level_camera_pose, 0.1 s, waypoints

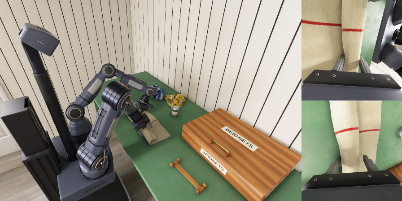R -36 764 807, 34 92 21, 78 -40 48, 72. L -123 763 951, -50 81 -31, -69 -59 -43, 44. Base. Camera 794, 0 55 84, 100 1 0
R491691452534592521578460548072 L469691488450581469431441457044 B500500500

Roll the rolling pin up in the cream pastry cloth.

R490691451534592521578460548067 L469691488451581469431442457040 B499500500
